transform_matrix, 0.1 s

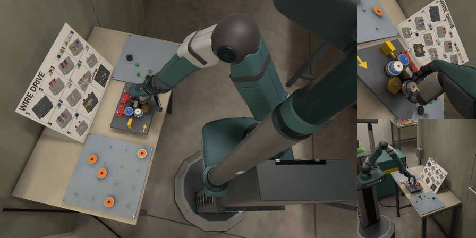R 311 440 957, 24 -9 -97, 17 98 -5, 33, tips 15 22 124, 23 70 125, 7 71 125. Base. Camera -164 330 1827, 39 -5 -92, -2 -100 5
matrix: -0.955 0.172 0.240 0.311 0.154 0.984 -0.090 0.440 -0.252 -0.049 -0.966 0.957; gripper: 0.033; thumb: 0.015 0.022 0.124; index: 0.023 0.070 0.125; middle: 0.007 0.071 0.125
base: 0.000 0.000 0.000

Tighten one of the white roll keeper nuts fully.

matrix: -0.957 0.172 0.235 0.310 0.153 0.983 -0.097 0.439 -0.248 -0.057 -0.967 0.954; index: 0.024 0.071 0.126
